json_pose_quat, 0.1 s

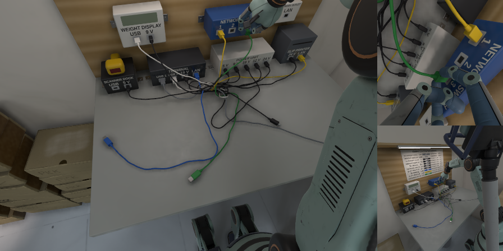R 603 -165 1036, 52 4 -85, 85 -1 52, 20, tips 0 28 102, 14 -1 145, -12 -1 144. Base. Head -15 56. Camera 54 192 1371, 54 -14 -83, -26 -97 0
{"arm": {"position": [0.603, -0.165, 1.036], "rotation": [0.178, 0.679, 0.682, 0.206], "gripper": 0.020, "thumb": [0.000, 0.028, 0.102], "index": [0.014, -0.001, 0.145], "middle": [-0.012, -0.001, 0.144]}, "base": [0.000, 0.000, 0.000], "head": [-0.259, 0.976]}

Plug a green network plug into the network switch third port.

{"arm": {"position": [0.605, -0.165, 1.035], "rotation": [0.179, 0.679, 0.682, 0.207], "gripper": 0.005, "index": [-0.006, -0.001, 0.136], "middle": [0.008, -0.001, 0.134]}}
